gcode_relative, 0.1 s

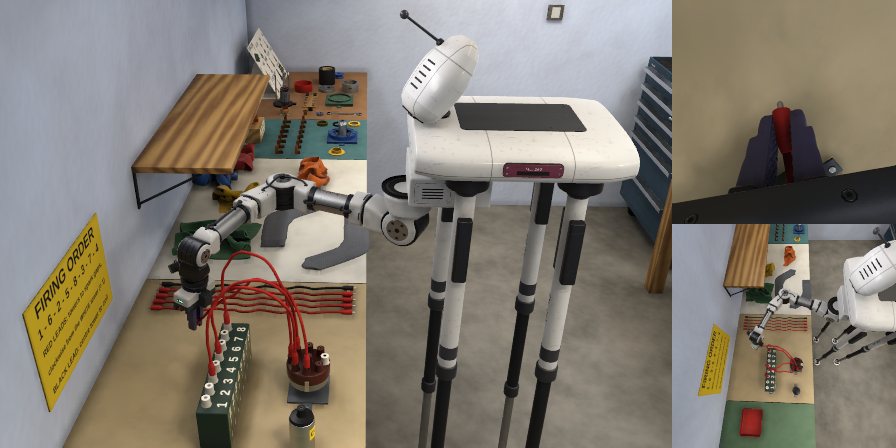R 783 188 86, 9 -3 -100, -44 -90 -2, 12. Base. Camera 344 1630 1202, 4 -87 -49, -100 -5 0

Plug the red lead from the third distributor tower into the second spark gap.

G91 G1 X-0.5 Y20.8 Z10.5 A2.0 B3.2 C-1.4 S0.1
